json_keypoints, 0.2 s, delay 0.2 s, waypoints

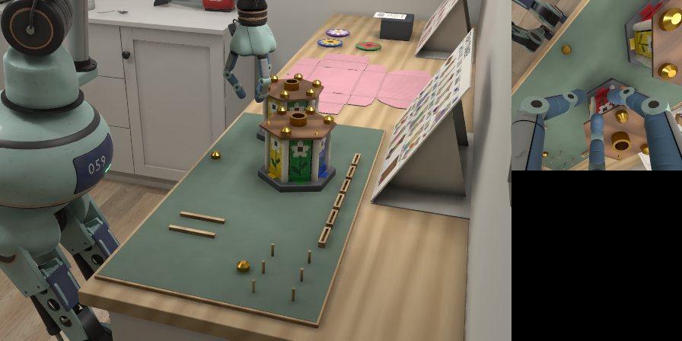R 372 158 171, 1 0 -100, 96 29 1, 32, tips 0 -24 146, 21 12 146, -20 12 146. Base. Camera 767 -1017 634, -28 84 -46, 95 32 0
{"arm": {"points": [371.2, 157.8, 291.3, 347.7, 150.6, 171.1, 397.1, 165.3, 171.6], "thumb": [0.0, -23.8, 146.1], "index": [20.5, 11.7, 146.3], "middle": [-20.4, 12.3, 146.4]}, "base": [0.0, 0.0, 0.000]}

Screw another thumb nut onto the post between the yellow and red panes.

{"arm": {"points": [311.5, 144.8, 246.2, 296.2, 124.2, 126.2, 327.2, 165.6, 126.3], "thumb": [0.0, -22.4, 146.1], "index": [20.6, 11.9, 146.2], "middle": [-20.2, 12.1, 146.4]}, "base": [0.1, -0.2, 0.000]}
